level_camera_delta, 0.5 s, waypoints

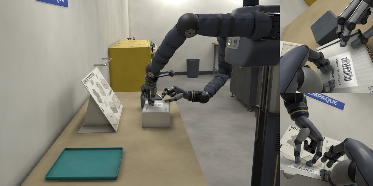R 133 404 1413, -86 45 -24, -50 -84 21, 12, tips 14 40 124, 23 69 128, 4 64 125, -10 43 56, -21 41 51. L 52 408 1365, 0 100 -1, 17 -1 -98, 20, tips 15 -30 124, 24 -65 125, 7 -64 125, -10 -40 66, -21 -39 59. Base. Camera 508, -1 25 97, 100 3 0

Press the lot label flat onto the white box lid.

R504508525500500500499t500500500i498498498m501500500r500499500l500500500 L506495503507502501502t500500500i500499501m500498502r500500500l500500500 B500500500
